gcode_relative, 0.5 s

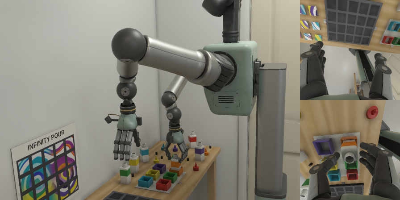R 361 -193 917, -1 -1 -100, -100 6 1, 51, tips 0 -36 145, 23 33 147, 0 33 147, -23 33 147. L 393 275 1125, 0 0 -100, 0 -100 0, 126, tips 0 76 145, 23 -74 147, 0 -74 147, -23 -74 147. Base. Camera -159 1394 1575, 37 -91 -20, -93 -37 -4

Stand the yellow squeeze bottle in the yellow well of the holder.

T1 G91 G1 X64.2 Y7.4 Z62.9 A0.1 B0.0 C3.1 S75.8
T1 M100 (thumb) 0.0 -5.4 0.0
T1 M100 (index) 0.0 6.3 0.0
T1 M100 (middle) 0.0 7.7 0.0
T1 M100 (ring) 0.0 7.3 0.0
